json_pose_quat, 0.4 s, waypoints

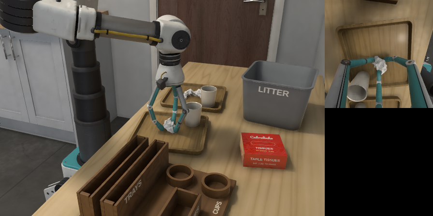R 490 -294 19, 0 0 -100, -89 46 0, 34, tips 0 -22 199, 21 12 199, -21 12 199. Base. Camera 778 -1090 497, -33 84 -44, 93 36 -1
{"arm": {"position": [0.490, -0.294, 0.019], "rotation": [0.001, -0.521, 0.853, 0.000], "gripper": 0.034, "thumb": [0.000, -0.022, 0.199], "index": [0.021, 0.012, 0.199], "middle": [-0.021, 0.012, 0.199]}, "base": [0.000, 0.000, 0.000]}

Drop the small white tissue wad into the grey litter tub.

{"arm": {"gripper": 0.021, "thumb": [0.000, -0.016, 0.199], "index": [0.014, 0.008, 0.199], "middle": [-0.014, 0.009, 0.199]}}
